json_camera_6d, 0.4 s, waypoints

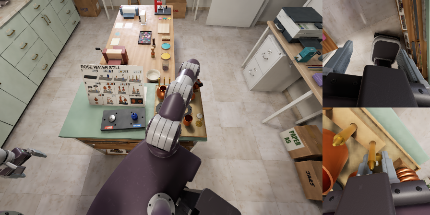R 211 -145 1058, 0 49 87, 61 -69 39, 25. L -602 267 626, 0 50 86, 57 -71 41, 94. Base. Head -55 60. Camera 874, 0 -50 -87
{"right": {"position": [0.211, -0.145, 1.058], "rotation": [-0.793, -0.530, 0.300, 0.609, -0.690, 0.392], "gripper": 0.025}, "left": {"position": [-0.602, 0.267, 0.626], "rotation": [-0.824, -0.490, 0.286, 0.567, -0.712, 0.414], "gripper": 0.094}, "base": [0.000, 0.000, 0.000], "head": [-0.968, 1.044]}

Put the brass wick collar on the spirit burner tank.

{"right": {"position": [0.199, -0.182, 0.983], "rotation": [-0.804, -0.515, 0.297, 0.595, -0.697, 0.401], "gripper": 0.000}, "left": {"position": [-0.603, 0.268, 0.626], "rotation": [-0.824, -0.490, 0.286, 0.567, -0.712, 0.414], "gripper": 0.094}, "base": [0.000, 0.000, 0.000], "head": [-0.968, 1.044]}
